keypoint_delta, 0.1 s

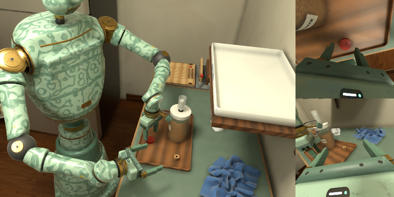R 45 775 645, 87 12 48, 48 2 -87, 110. L 45 852 847, 0 100 -1, -64 -1 -76, 62. Base. Camera 1761, 2 60 80, 100 -4 0

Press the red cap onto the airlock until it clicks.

R500500500 L499507500 B500500500
